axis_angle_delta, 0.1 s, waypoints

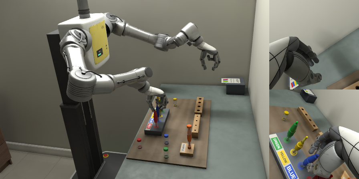R 487 -190 120, 2 1 -100, 86 50 2, 25, tips 15 27 134, 26 67 134, 6 69 133, -11 45 63. L 740 61 259, 0 0 -100, -100 0 0, 28, tips 15 -29 134, 26 -72 136, 7 -73 135, -11 -44 71. Camera 770 -1354 793, -29 86 -42, 95 28 -10

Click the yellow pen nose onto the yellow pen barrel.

right position: 0.0 -0.1 0.1; rotation: -0.34 0.81 -0.48 0.5; gripper: 4.3; thumb: -0.2 -0.6 0.0; index: 0.0 1.3 0.1; middle: 0.1 1.1 0.2; ring: 0.0 -0.1 0.6
left position: 0.1 -0.1 -0.1; rotation: 0.60 0.45 -0.66 0.5; gripper: 2.8; thumb: 0.0 0.0 0.0; index: 0.0 0.0 -0.1; middle: 0.0 0.1 -0.1; ring: 0.0 0.0 0.0
